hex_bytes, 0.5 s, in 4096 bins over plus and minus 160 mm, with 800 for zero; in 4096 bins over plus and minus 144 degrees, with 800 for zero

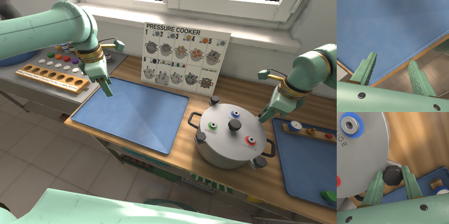R 349 396 272, -1 100 1, 58 0 81, 31. L -222 342 362, 1 100 1, 31 1 -95, 56. Base. Head 8 54. Camera 1316, 0 81 59, 100 0 0

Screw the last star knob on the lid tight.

8008018027FE803B63FFF8008008008008008007D6800800800800800
